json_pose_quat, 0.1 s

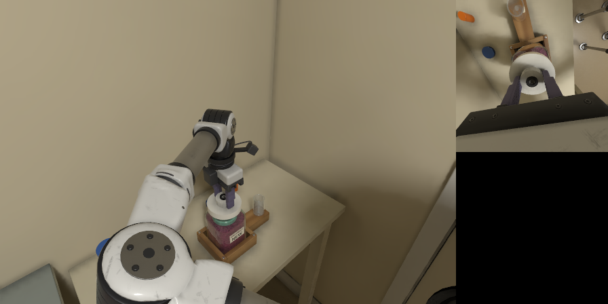R 725 -150 184, 1 -1 -100, -98 19 -1, 43. Camera 353 218 688, 57 -60 -56, -74 -67 -4
{"arm": {"position": [0.725, -0.150, 0.184], "rotation": [0.002, 0.638, -0.770, 0.007], "gripper": 0.043}}

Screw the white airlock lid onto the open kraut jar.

{"arm": {"position": [0.726, -0.148, 0.183], "rotation": [-0.001, 0.475, -0.880, 0.005], "gripper": 0.033}}
